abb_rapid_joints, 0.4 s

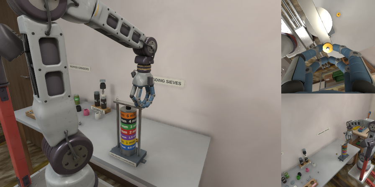R joints 17 -8 122 0 67 7, 599 -97 321, 0 0 -100, 92 -40 0, 21, tips 18 -19 146, 18 18 146, -18 7 143, -18 -7 142. Torso joints 430. Base. Camera 6 -414 599, 83 46 -32, 49 -87 3
MoveAbsJ [16.5,-8.3,121.5,0.0,66.7,7.0], vmax, fine, tool0;
g_MoveTo 20.8;
Set_thumb [18.3,-18.9,146.3];
Set_index [18.4,17.9,146.0];
Set_middle [-18.4,7.1,142.5];
Set_ring [-18.4,-7.1,142.3];
Set_torso [429.7];
Set_base [0.0,0.0,0.0];

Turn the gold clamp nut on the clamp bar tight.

MoveAbsJ [14.5,-10.0,123.1,-0.1,67.0,63.9], vmax, fine, tool0;
g_MoveTo 6.2;
Set_thumb [19.0,-8.7,142.6];
Set_index [17.4,5.5,142.1];
Set_middle [-18.4,6.0,142.2];
Set_ring [-18.4,-6.3,142.5];
Set_base [0.0,0.1,0.0];
